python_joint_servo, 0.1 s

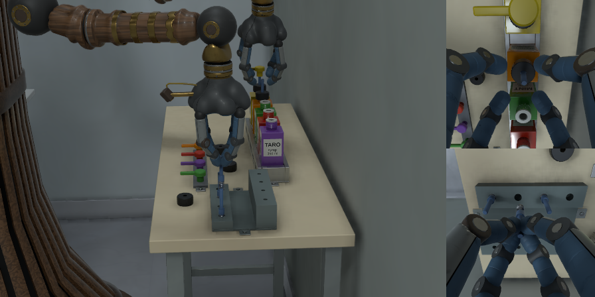R joints 67 -6 -49 97 -4 -92 -63, 503 -342 138, 1 0 -100, 71 70 1, 3, tips 0 -11 179, 11 -1 180, 0 11 179, -11 0 180. L joints -12 16 -7 82 -9 -100 -119, 634 126 202, 0 19 -98, 71 69 13, 49, tips 0 35 179, 35 0 178, -1 -34 178, -34 0 179. Torso joints 713. Base. Camera 458 -1734 656, 3 94 -34, 100 -4 -1
right.servo_j([1.177, -0.103, -0.859, 1.688, -0.075, -1.603, -1.105])
right.gripper.move(0.003)
right.move_thumb(0.000, -0.011, 0.179)
right.move_index(0.011, -0.001, 0.180)
right.move_middle(0.000, 0.011, 0.179)
right.move_ring(-0.011, 0.000, 0.180)
left.servo_j([-0.205, 0.274, -0.117, 1.424, -0.149, -1.752, -2.074])
left.gripper.move(0.049)
left.move_thumb(0.000, 0.035, 0.179)
left.move_index(0.035, 0.000, 0.178)
left.move_middle(-0.001, -0.034, 0.178)
left.move_ring(-0.034, 0.000, 0.179)
torso.move(0.713)
base.move(0.000, 0.000, 0.000)

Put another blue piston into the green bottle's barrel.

right.servo_j([1.126, -0.086, -0.913, 1.745, -0.068, -1.680, -1.004])
right.gripper.move(0.000)
right.move_thumb(0.000, -0.001, 0.173)
right.move_index(-0.008, 0.000, 0.169)
right.move_middle(0.000, -0.006, 0.170)
right.move_ring(0.007, 0.000, 0.169)
left.servo_j([-0.201, 0.250, -0.090, 1.519, -0.148, -1.813, -1.965])
left.gripper.move(0.050)
left.move_index(0.035, 0.000, 0.179)
left.move_middle(-0.001, -0.035, 0.178)
